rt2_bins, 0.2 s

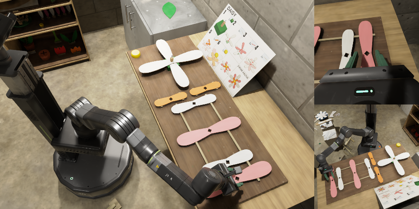R 822 -267 883, 64 36 -68, 48 -88 -1, 52. Base. Camera 541 -619 1873, -7 56 -83, 99 14 1

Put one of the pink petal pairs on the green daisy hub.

0 132 130 121 127 126 128 135 128 128 128
